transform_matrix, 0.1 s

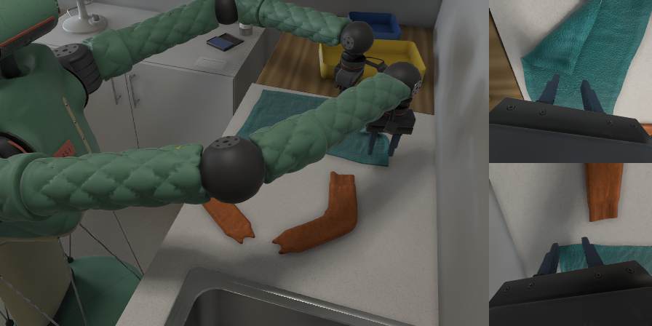R 951 101 93, -1 0 -100, -100 -3 1, 43. L 871 320 87, 0 0 -100, -42 -91 0, 42. Base. Camera 684 -832 840, -7 74 -66, 99 11 2
right matrix: 0.031 -0.999 -0.010 0.951 -1.000 -0.031 -0.004 0.101 0.004 0.010 -1.000 0.093; gripper: 0.043
left matrix: 0.907 -0.422 -0.002 0.871 -0.422 -0.907 -0.002 0.320 -0.001 0.003 -1.000 0.087; gripper: 0.042
base: 0.000 0.000 0.000

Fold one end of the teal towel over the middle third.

right matrix: -0.125 -0.992 -0.003 0.977 -0.992 0.125 -0.004 0.145 0.004 0.003 -1.000 0.087; gripper: 0.040
left matrix: 0.895 -0.446 0.005 0.876 -0.446 -0.895 -0.003 0.321 0.006 0.000 -1.000 0.085
